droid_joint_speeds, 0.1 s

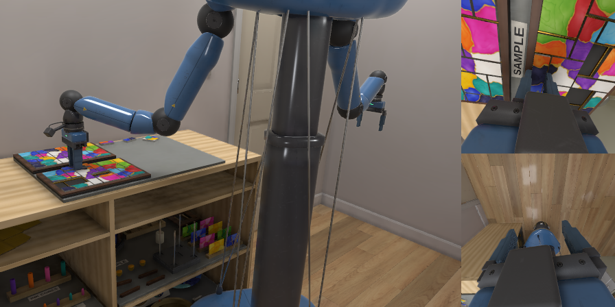R joints 52 30 84 0 -114 0, 403 -624 131, 0 0 -100, -78 -62 0, 94. L joints 73 18 86 0 -105 -134, 215 661 41, 0 0 -100, -88 -48 0, 28. Torso joints 727. Base. Camera -1180 497 532, 92 -26 -30, -25 -97 6

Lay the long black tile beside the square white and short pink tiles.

[0.00, 0.00, 0.01, 0.00, -0.01, 0.00, 0.00, 0.00, 0.01, -0.02, 0.00, 0.01, 0.00, 0.54, 0.000, 0.000, 0.000, 0.00]
